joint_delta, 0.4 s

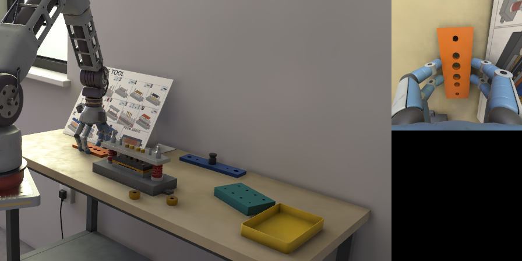R joints -47 41 109 0 30 23, 651 390 814, 0 0 -100, 92 40 0, 53, tips 19 -35 146, 18 34 146, -18 34 146, -18 -35 146. Torso joints 395. Camera 214 -1160 1308, 46 85 -25, 89 -46 8

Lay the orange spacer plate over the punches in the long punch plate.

R501475503501525497482t500533488i500454480m500455480r500546481
